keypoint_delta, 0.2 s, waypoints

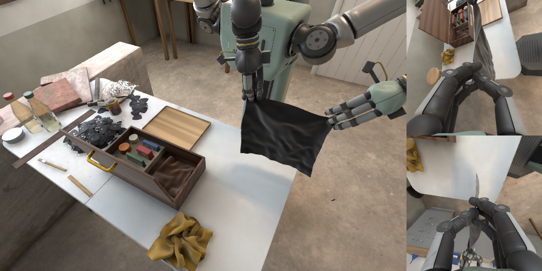R 131 421 541, 15 97 -20, 35 14 92, 0, tips 0 -4 144, 23 0 145, 0 12 149, -23 0 145. L 336 419 424, -73 68 9, 53 48 70, 0, tips 0 6 145, 23 5 144, 0 -8 149, -23 5 144. Base. Camera 729, -3 74 67, 100 4 0

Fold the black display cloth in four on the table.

R500500500498499496501500504t500507496i500500500m500489495r500501500 L500500500t500489495i500500500m500513495r500500500
